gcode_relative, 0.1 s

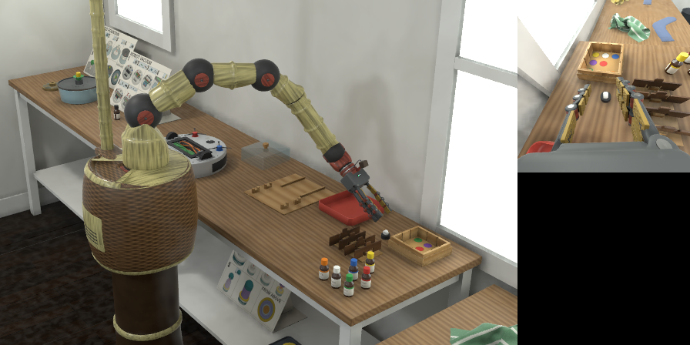R 739 -448 97, 19 -78 -59, -97 -23 0, 54. Base. Camera -1013 -2258 1400, 51 75 -42, 83 -56 0

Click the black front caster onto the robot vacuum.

G91 G1 X1.4 Y-7.2 Z-2.3 A0.1 B-0.1 C-0.5 S53.7
